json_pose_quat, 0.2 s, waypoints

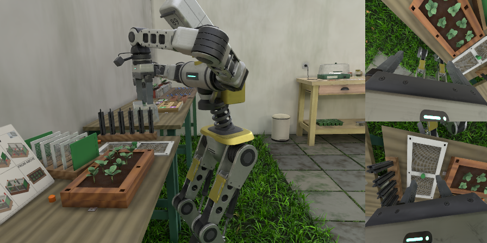R 264 -245 272, -5 3 -100, 15 99 2, 49. L 376 146 333, 0 0 -100, 0 -100 0, 110. Base. Camera 627 1017 457, -40 -89 -23, -91 42 -5
{"right": {"position": [0.264, -0.245, 0.272], "rotation": [0.024, -0.075, -0.997, -0.012], "gripper": 0.049}, "left": {"position": [0.376, 0.146, 0.333], "rotation": [0.001, 1.000, 0.000, 0.000], "gripper": 0.110}, "base": [0.000, 0.000, 0.000]}

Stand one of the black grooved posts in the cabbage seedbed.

{"right": {"position": [0.242, -0.297, 0.264], "rotation": [0.043, -0.119, -0.992, -0.013], "gripper": 0.044}}
